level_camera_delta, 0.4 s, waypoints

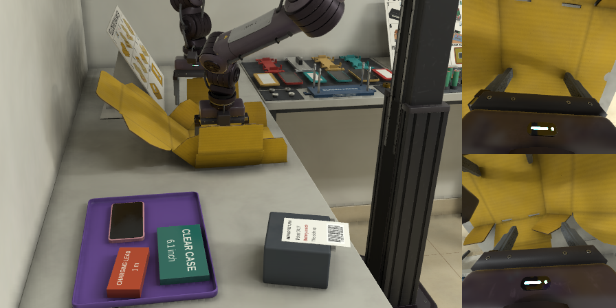R -96 503 1461, -2 100 0, -100 -2 -4, 91. L -25 577 1338, -3 98 20, 99 0 15, 108. Base. Camera 594, 0 42 91, 100 0 0

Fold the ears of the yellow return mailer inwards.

R544505509500488497499 L501511499500500500501 B500500500
